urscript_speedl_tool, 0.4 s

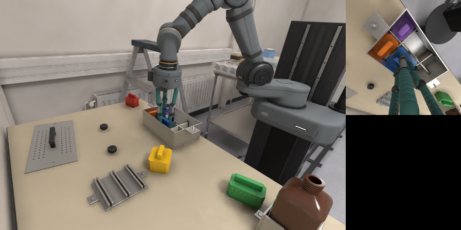R -10 345 653, -1 100 0, 78 1 62, 28. Base. Camera 409, 3 45 89, 100 -7 0

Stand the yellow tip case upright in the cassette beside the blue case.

speedl(in_tool([-0.012, -0.009, -0.060, 0.00, 0.00, 0.09]), a=5)
rq_move(176)
set_base([0.000, 0.000, 0.000])
